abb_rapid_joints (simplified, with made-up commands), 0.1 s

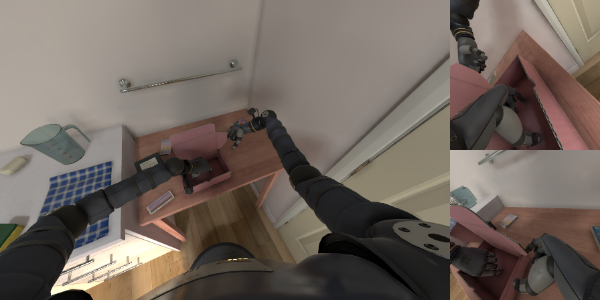R joints 41 15 -15 54 72 -82 -4, 597 -116 124, -48 63 -60, 86 45 -22, 38, tips 15 11 124, 15 83 126, 7 44 74, -10 40 66, -22 39 60. L joints 44 30 -76 90 47 -41 -16, 511 34 17, 23 7 -97, -31 95 0, 49, tips 18 -1 124, 15 -87 125, 6 -44 72, -10 -41 64, -21 -39 59. Torso joints 786. Base. Head -10 52. Camera 120 -14 691, 61 -11 -79, -17 -98 0
T_ROB_R: MoveAbsJ [41.2,14.6,-14.9,53.5,71.7,-81.6,-4.1], v10, fine, tool0;
T_ROB_R: g_MoveTo 37.7;
T_ROB_R: Set_thumb [14.9,10.9,124.0];
T_ROB_R: Set_index [15.2,83.3,125.6];
T_ROB_R: Set_middle [6.6,43.8,73.7];
T_ROB_R: Set_ring [-9.9,39.9,66.0];
T_ROB_R: Set_little [-21.8,39.5,59.6];
T_ROB_L: MoveAbsJ [44.0,30.0,-75.8,89.7,47.2,-40.5,-16.4], v10, fine, tool0;
T_ROB_L: g_MoveTo 48.9;
T_ROB_L: Set_thumb [17.8,-1.3,124.2];
T_ROB_L: Set_index [15.3,-86.7,125.2];
T_ROB_L: Set_middle [6.3,-43.7,72.4];
T_ROB_L: Set_ring [-9.6,-40.7,64.3];
T_ROB_L: Set_little [-21.2,-39.3,58.7];
Set_torso [786.2];
Set_base [0.0,0.0,0.0];
Set_head [-10.1,51.9];

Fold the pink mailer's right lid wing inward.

T_ROB_R: MoveAbsJ [32.3,16.5,-13.3,67.6,70.4,-78.0,1.2], v600, fine, tool0;
T_ROB_R: g_MoveTo 36.9;
T_ROB_R: Set_thumb [14.9,11.0,124.0];
T_ROB_R: Set_index [15.1,81.5,125.6];
T_ROB_R: Set_middle [6.6,43.6,73.6];
T_ROB_R: Set_ring [-10.0,39.9,66.0];
T_ROB_R: Set_little [-21.6,39.5,59.7];
T_ROB_L: MoveAbsJ [43.5,30.0,-76.3,87.5,48.7,-38.1,-18.7], v100, fine, tool0;
T_ROB_L: g_MoveTo 44.6;
T_ROB_L: Set_thumb [14.8,-6.2,124.4];
T_ROB_L: Set_index [14.9,-87.4,125.7];
T_ROB_L: Set_middle [6.3,-43.7,72.5];
T_ROB_L: Set_ring [-9.7,-40.7,63.7];
T_ROB_L: Set_little [-21.0,-39.3,58.8];
Set_torso [785.4];
